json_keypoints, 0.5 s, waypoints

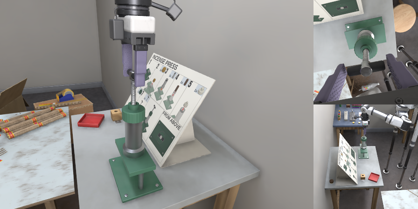R 688 14 1072, 0 0 -100, -39 -92 0, 68. Base. Camera 412 -289 1192, 70 58 -42, 66 -75 5
{"arm": {"points": [688.7, 14.4, 1191.9, 705.2, 55.0, 1071.8, 671.1, -26.0, 1071.9]}, "base": [0.0, 0.0, 0.000]}

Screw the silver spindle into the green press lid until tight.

{"arm": {"points": [688.1, 15.4, 1216.6, 705.1, 56.2, 1096.2, 669.9, -26.8, 1096.9]}, "base": [-0.1, 0.1, 0.000]}
